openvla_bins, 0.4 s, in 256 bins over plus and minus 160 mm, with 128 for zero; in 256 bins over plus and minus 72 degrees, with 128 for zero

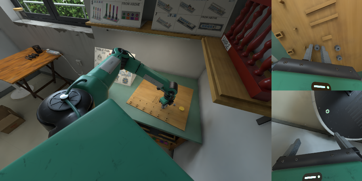R 118 978 521, -1 65 76, -8 -75 65, 110. L 229 126 773, 0 66 75, 85 -39 35, 26. Base. Head 46 49. Camera 1472, 0 -66 -75

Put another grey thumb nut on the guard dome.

128 128 128 128 128 128 255 128 129 128 128 127 127 1 128 128 128 128 128
